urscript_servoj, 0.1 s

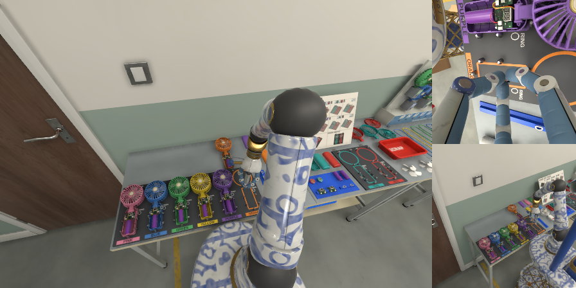R joints 19 26 1 117 6 57 12, 378 -73 72, -33 20 -92, 77 -51 -38, 4, tips 0 -7 146, 11 5 147, -11 4 147. Torso joints 503. Base. Camera 41 134 730, 67 -14 -73, -20 -98 0
servoj([0.3305, 0.4621, 0.0227, 2.0473, 0.1039, 1.0027, 0.2052])
rq_move(248)
set_thumb([0.000, -0.007, 0.146])
set_index([0.011, 0.005, 0.147])
set_middle([-0.011, 0.004, 0.147])
set_torso([0.503])
set_base([0.000, 0.000, 0.0000])

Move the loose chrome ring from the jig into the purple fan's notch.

servoj([0.3409, 0.4457, 0.0082, 2.0777, 0.1774, 0.9763, 0.2828])
rq_move(255)
set_thumb([0.000, -0.006, 0.146])
set_index([0.006, 0.004, 0.145])
set_middle([-0.006, 0.003, 0.146])
set_base([0.000, 0.000, 0.0001])
